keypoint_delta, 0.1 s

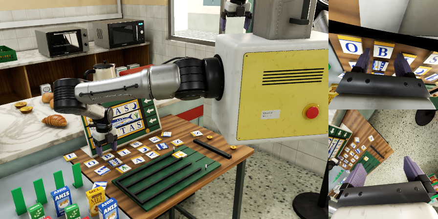R 302 153 1274, -2 98 20, 99 0 12, 94. L -273 657 1108, 0 100 0, 75 0 66, 61. Base. Camera 697, -1 39 92, 100 2 0

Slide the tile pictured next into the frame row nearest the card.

R500500500 L499503501500500500501500498 B500500500
